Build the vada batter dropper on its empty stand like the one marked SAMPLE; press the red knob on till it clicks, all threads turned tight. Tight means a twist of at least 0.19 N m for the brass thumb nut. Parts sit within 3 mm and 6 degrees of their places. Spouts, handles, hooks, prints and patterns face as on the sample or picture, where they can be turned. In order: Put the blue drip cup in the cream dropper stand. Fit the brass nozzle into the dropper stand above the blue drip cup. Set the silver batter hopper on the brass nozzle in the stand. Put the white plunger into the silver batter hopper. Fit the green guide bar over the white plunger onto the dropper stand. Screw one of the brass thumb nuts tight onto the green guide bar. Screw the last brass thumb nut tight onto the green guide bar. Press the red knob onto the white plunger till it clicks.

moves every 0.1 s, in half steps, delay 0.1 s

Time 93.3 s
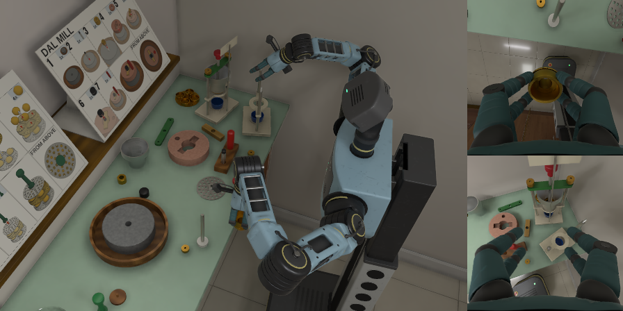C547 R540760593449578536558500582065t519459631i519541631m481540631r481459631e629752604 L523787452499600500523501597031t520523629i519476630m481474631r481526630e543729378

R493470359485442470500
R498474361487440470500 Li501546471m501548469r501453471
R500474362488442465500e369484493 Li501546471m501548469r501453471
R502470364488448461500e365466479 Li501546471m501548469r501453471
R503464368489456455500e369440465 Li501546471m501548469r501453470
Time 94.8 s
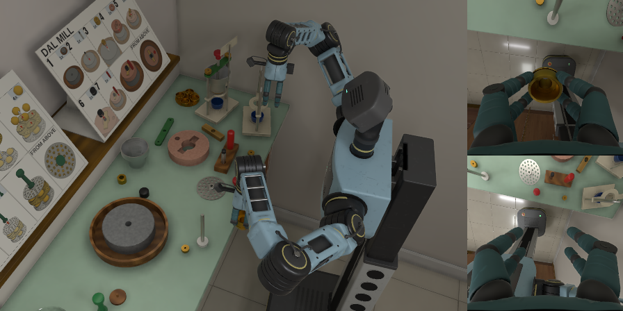C547 R545741540500600500515500599065t519459631i519541631m481540631r481459631e589723591 L524787452499600500523500597031t520523629i519476630m481474631r481526630e542729378

Li502546471m502548468r502453470
Li502546471m502548468r502453470
Li502546471m502548468r502453470
Li502546471m502548468r502453470
R504500501 L504496499i502546471m502548468r502453470
L506496499i502546471m502548468r502453470
Li502546471m502548468r502453470
Li502546471m502548468r502453470
Li502546471m502548468r502453470
Li502546470m502548468r502453469
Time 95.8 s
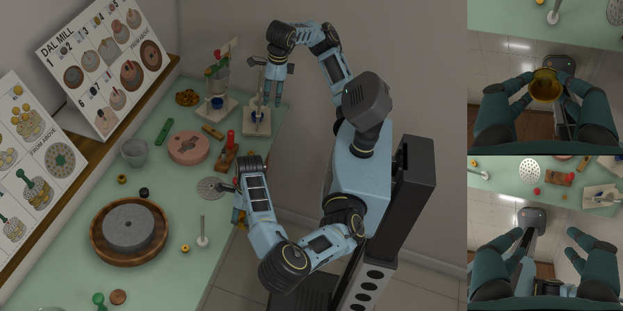C547 R545741540500600500515500599065t519459631i519541631m481540631r481459631e589723591 L524787452499600500523500597031t520523629i519476630m481474630r481526630e543729378

Li502546470m502548468r502453469
Li503546470m502548468r502453469
Li503546470m502548468r503453469 B500500498
Li503546471m503548468r503453470 B502499492
L502496502i503546471m503548468r503453470 B504499482
Li503546471m503548468r503453470 B506498472
Li503546471m503548468r503453470 B507497463
Li503546471m503548468r503453470 B509496455
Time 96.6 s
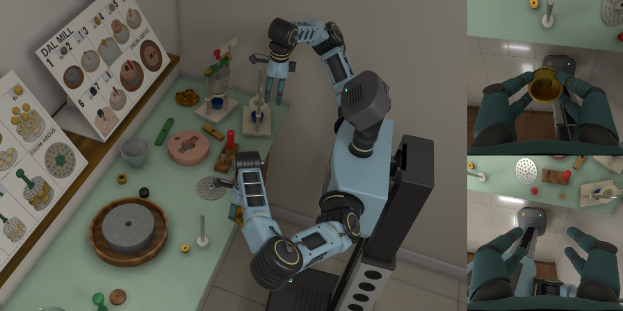C547 R547741543500600500519500598065t519459631i519541631m481540631r481459631e593723593 L522786457499600500528500596031t520523629i519476630m481474630r481526630e537729382

Li503546471m503548468r503453470 B510495447
Li503546471m503548468r503453470 B512494440
Lt497474490i503546471m503548468r503453470 B513494433
Li503546471m503548468r503453470 B514494428
Li503546471m503548468r503453470 B514493424
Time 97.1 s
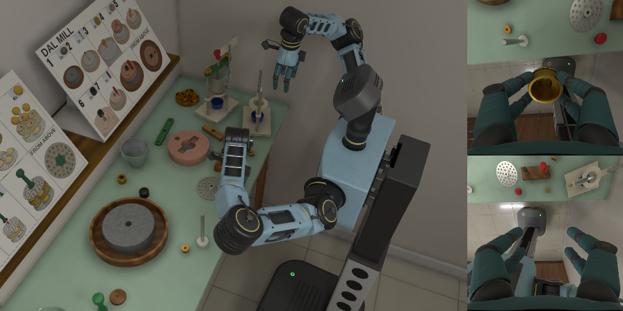C547 R559741563500600500541500591065t519459631i519541631m481540631r481459631e618723601 L515786484500600500549500587031t520523629i519476630m481474630r481526630e510729411

Li503545471m503548468r503452469 B515493420
Lt498473489i503545471m503548468r503452469 B516492418
Li503545471m503548468r503452469 B516492417
Li503545471m503548468r503453469 B516492417
Li503545471m503548468r503453469 B516493418
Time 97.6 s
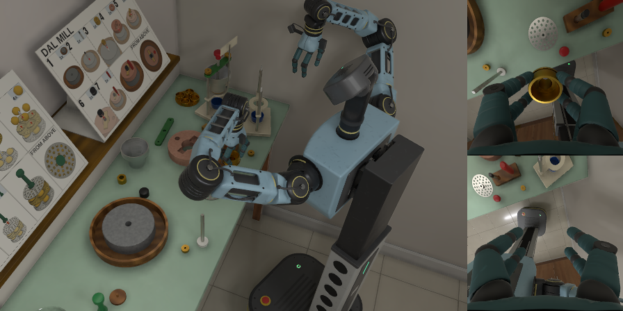C547 R581742583500600500566500575065t519459631i519541631m481540631r481459631e649723601 L515786521500600500573500569031t519523630i519476630m481474630r481526630e489729453

Li503545471m503548468r503453469 B516493420
Li503545471m503548468r503453469 B515493424
Li503545471m503548468r503453469 B513493428
Li503545471m503548468r503453469 B512494433
Li503545471m503548468r503452469 B512495440
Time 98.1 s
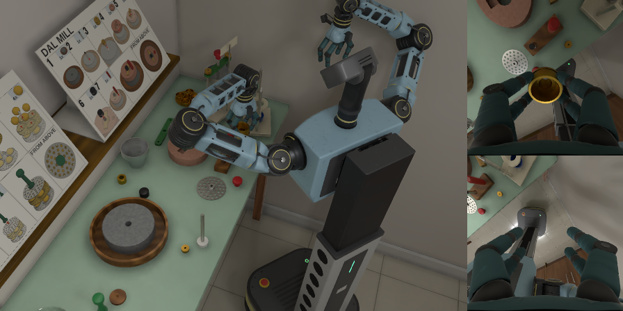C547 R604742594500600500583500556065t519459631i519541631m481540631r481459631e671723596 L524786551500600500588500548031t519523630i519476630m481474630r481526630e482728487

Li503545471m503548468r503452469 B511496447
Li503545471m503548468r503452469 B509496455
Li503545471m503548468r503453469 B507497464
Li503545471m503548468r503453469 B505498473
Li503545471m503548468r503452469 B503498482
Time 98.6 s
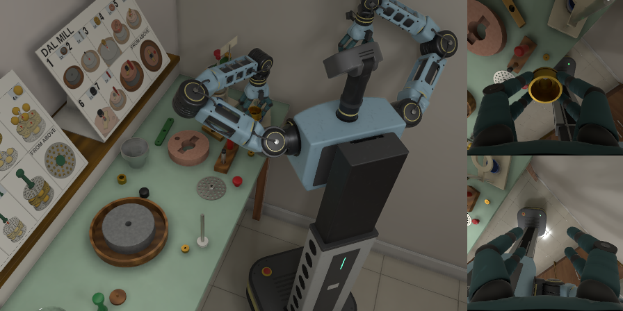C547 R622742598500600500592500538065t519459631i519541631m481540631r481459631e690723586 L536786572500600500595500530031t519523630i519476630m481474630r481526630e482728518

Li504545470m503548467r503452469 B502499492
L499498496i504545470m503548467r503452469
Li504545471m503547468r503452469
Li504545471m503547468r504452469
Li504545471m503547468r504452469
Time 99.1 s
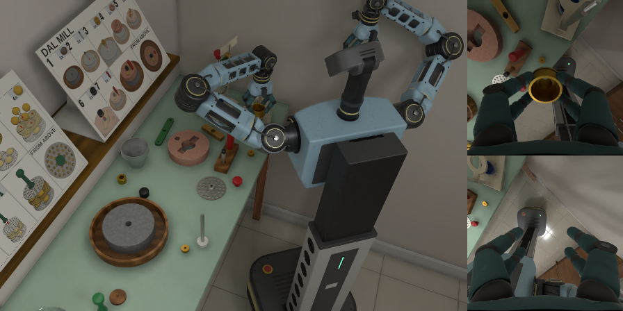C547 R625741598500600500593500536065t519459631i519541631m481540631r481459631e691723586 L538786574500600500596500528031t519523630i519476630m481474630r481526630e483729521

Lt498474489i504545471m504547468r504452469
Li504545471m504547468r504452469
Li504545471m504547468r504452469
Li504545471m504547468r504452469
Li504545471m504547468r504452469
Li504545471m504547468r504452469
Li504545471m504547468r504452469
Li504545471m504547468r504452469
Li504545471m504547468r504452469
Li504545471m504547468r504452469
L490488504i504545471m504547468r504452469
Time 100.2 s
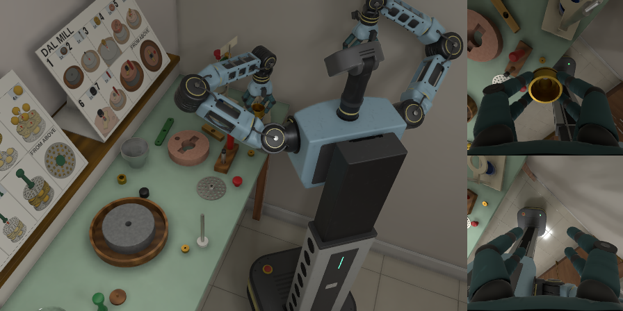C547 R625741598500600500593500536065t519459631i519541631m481540631r481459631e691723586 L538786574500600500596500528031t519523630i519476630m481474630r481526630e483729521

L480478511i504545471m504547468r504452469
L466464528500498500500i504545471m504547468r504452469
L457456546i504545471m504547468r504452469
L455452574500496500500i504545471m504547468r504452469
L455452598500494500500i504545471m504547468r504452469
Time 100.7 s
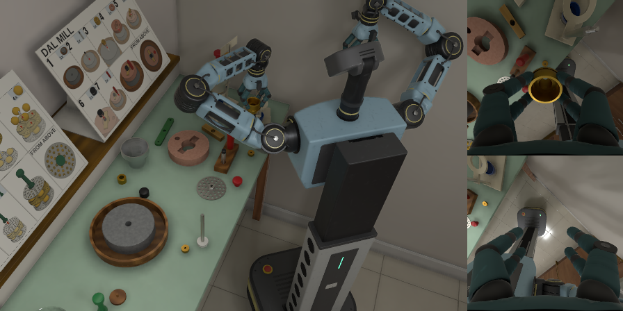C547 R625741598500600500593500536065t519459631i519541631m481540631r481459631e691723586 L533781579500600500596500529031t519523630i519476630m481474630r481526630e482729520

L464458615500494500500i504545471m504547468r504452469e537474567
L473468622500494500500i504545471m504547468r504452469e545476578
L493484617502492502500i504545471m504547468r504452469e552480583
L511500608502492502500i504545471m504547468r504452469e554490584
L536522595502490502500i504545471m504547468r504452469e559498586
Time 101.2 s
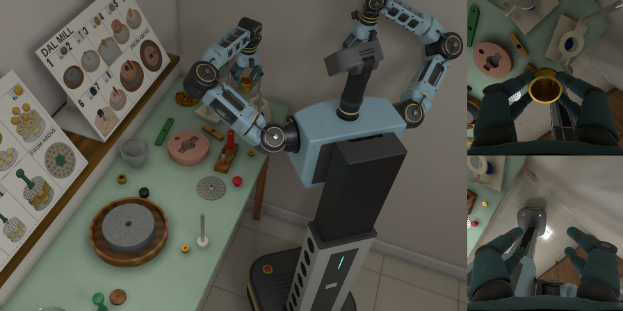C547 R625742598500600500593500536065t519459631i519541631m481540631r481459631e691723586 L527775603500600499594500533031t519523630i519476630m481474630r481526630e491724535

L559540586502490502500i504545471m504547468r504452469e561506587
L570556570502490502500i504545471m504547468r504452469e558512580
L573564553502492500500i504545471m504547468r504452469e552518569
L564566532502494500500i504545471m504547468r504452469e539520552
L551560516i504545471m504547468r504452469e528518538
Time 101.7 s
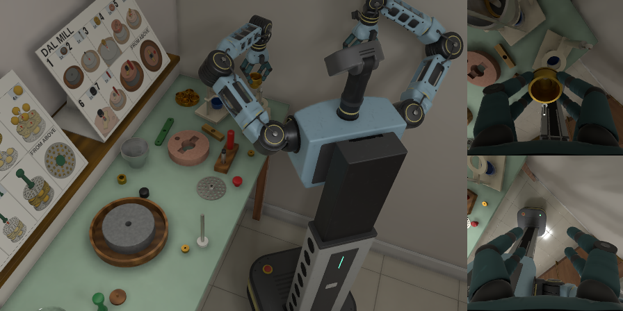C547 R625742599500600500593500536065t519459631i519541631m481540631r481459631e691723586 L539786617500600499592500539031t519523630i519476630m481474630r481526630e501726550

L534542507i504545471m504547468r504452469
L518524499i504545471m504547468r504452469
Li504545471m504547468r504452469
L504502497i504545471m504547468r504452469
Li504545471m504547468r504452469
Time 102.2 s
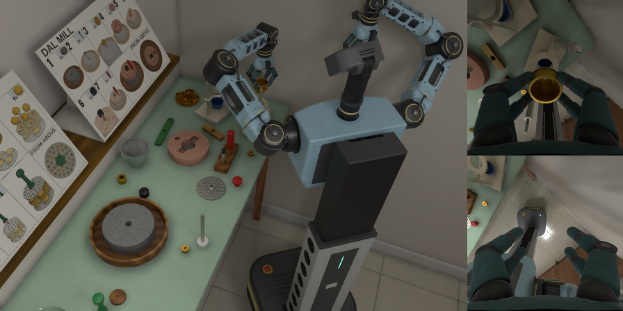C547 R625741598500600500593500536065t519459631i519541631m481540631r481459631e691723586 L543791618500600500592500540031t519523630i519476630m481474630r481526630e503728552

Li505545471m504547468r504452469
Li505545471m504547468r504452469
L499512496i505545470m504547467r504452468
L497530496i505545470m504547467r504452468
L497548496i505545470m504547467r504452468
L496558499i505545471m504547468r505452469
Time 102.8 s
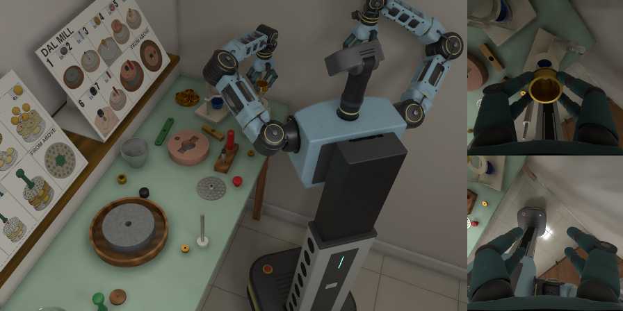C547 R625742598500600500593500536065t519459631i519541631m481540631r481459631e691723586 L543794618500600500592500540031t519523630i519476630m481475630r481526630e503729553

L498556498i505545471m504547468r505452469
L500546498i505545471m504547468r505452469
L501534496i505545470m505547467r505452468
L501526496i505545470m505547467r505452468
L499522496i505545470m505547467r505452468
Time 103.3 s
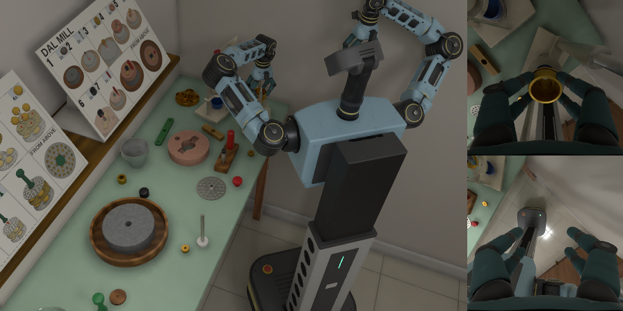C547 R625742598500600500593500536065t519459631i519541631m481540631r481459631e691723586 L543805618500600500592500540031t519523630i519476630m481475630r481526630e502733554

L500520498i505545470m505547467r505452468
L500514498i505545470m505547467r505452468
Li505545470m505547467r505452468
Li505545470m505547467r505452468
Li505545471m505547467r505452468
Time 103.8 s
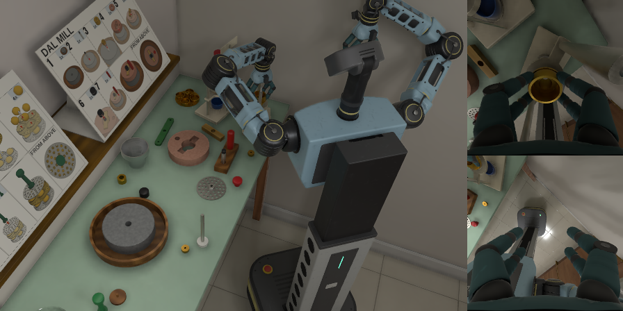C547 R625742598500600500593500536065t519459631i519541631m481540631r481459631e691723586 L543808618500600500592500540031t519523630i519476630m481475630r481526630e502735555

Li505545471m505547467r505452468
Li505545471m505547467r505452468
Li505545471m505547467r505452468
Li505545471m505547468r505452468
Li505545471m505547468r505452468
L499496496i505545471m505547467r505452468
Li505545471m505547467r505452468
Li505545471m505547467r505452468
Li505545471m505547468r505452468
L500498498i505545471m505547468r505452468
Li505545471m505547468r505452468
Li505545471m505547467r505452468
L499500496i505545471m505547467r505452468
L499510496i505545471m505547467r505452468
L499518496i505545471m505547468r505452468
L500522498i505545471m505547468r505452468
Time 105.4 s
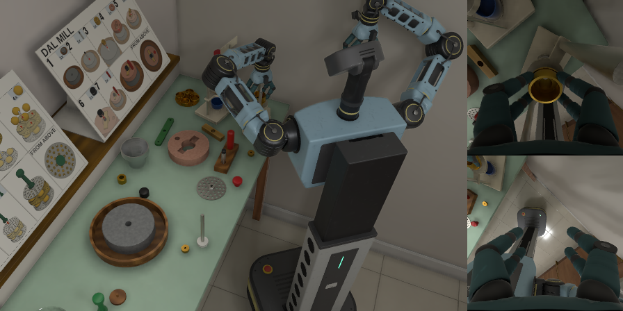C547 R625742598500600500593500536065t519459631i519541631m481540631r481459631e691723586 L543808618500600500592500540031t519523630i519476630m481475630r481526630e502735555

L500522498t499483495i502531486m502533485r502467485
L500516498t500497500i501506499m501506499r501494499
Lt500502500i500498500m500498500r500502500
Lt499503500i500496500m500496500r500503500
Lt499506500i500494500m500495500r500505500
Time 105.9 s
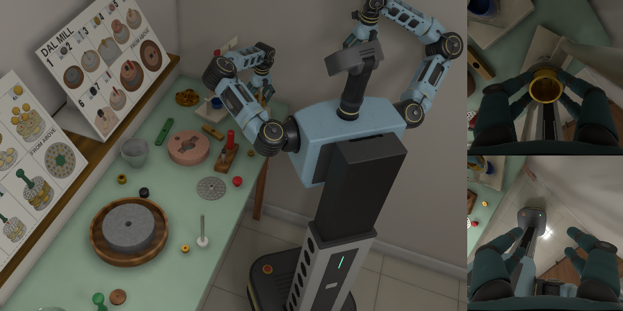C547 R625741598500600500593500536065t519459631i519541631m481540631r481459631e691723586 L542812618500600500592500540035t520526630i519474631m481472631r481529631e502737556

Lt499507500i500493500m500495500r500505500
Lt499507500
Lt499503501i500497501r500501501
Lt500501501
Lr500499500
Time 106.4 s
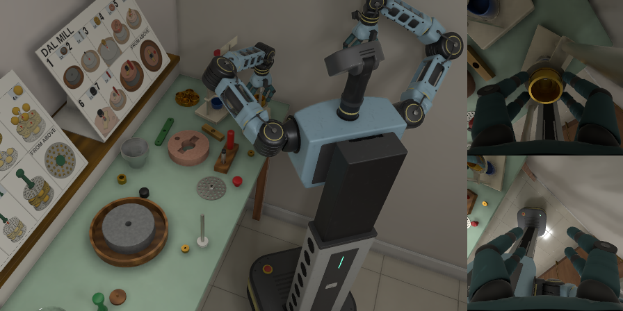C547 R625742598500600500593500536065t519459631i519541631m481540631r481459631e691723586 L542812618500600500592500540050t519533631i519467631m481467631r481533631e502737556

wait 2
L500480498
L500458498
L500428498e504468489
L499406496t500506500i500494499m500494500r500507500
L499386492t500518500i500482499m500482500r500519500
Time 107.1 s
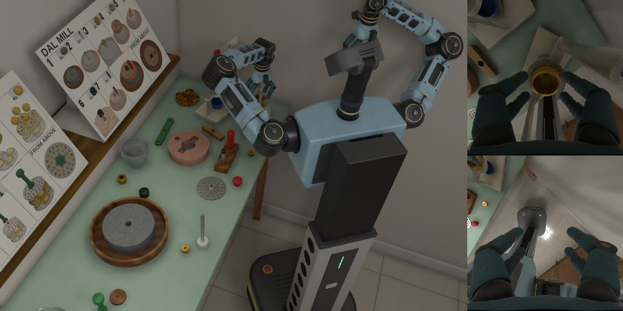C547 R625742598500600500593500536065t519459631i519541631m481540631r481459631e691723586 L542804618500600500592500540051t519534631i519466631m481466631r481533631e502733554

L495376483500504502500t500529500i500471500m500471500r500530500
L488376465500508502500t500525500i500472500m500472500r500528500
L479382447500512500500t500517499
L467394424500516500500
L456410404502520500500e448472415
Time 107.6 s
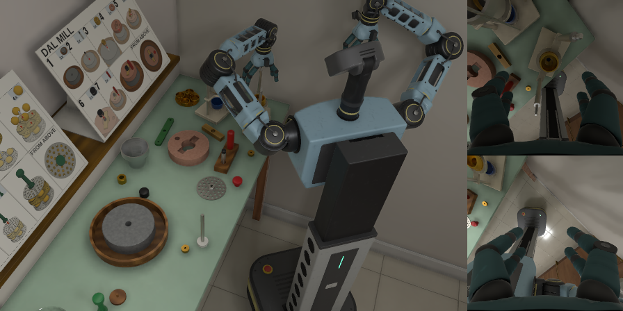C547 R625742598500600500593500536065t519459631i519541631m481540631r481459631e691723586 L540781611500600501594500535112t519565631i519435631m481435631r481565631e499725546

L445432387502522502500
L433456375502522502500
L424486369500522502500
L413512366500522502500
L408540369500520500500
